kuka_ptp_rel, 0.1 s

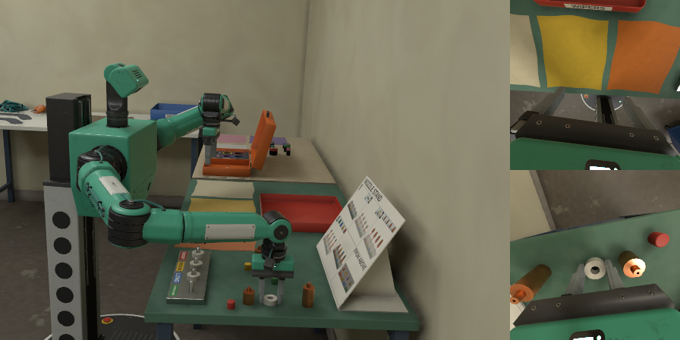R joints 85 59 -90 84 -92 85 -72, 636 -445 13, 0 0 -100, -99 -12 0, 37. L joints 112 50 -78 135 -60 100 -91, 351 181 239, 0 0 -100, 0 -100 0, 110. Torso joints 513. Base. Camera 684 -1715 713, -8 96 -26, 99 10 5

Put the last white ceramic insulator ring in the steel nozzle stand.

R: PTP_REL {A1 0.46, A2 0.13, A3 0.23, A4 0.26, A5 0.16, A6 0.65, A7 0.11}
R: GRIP(31.7)
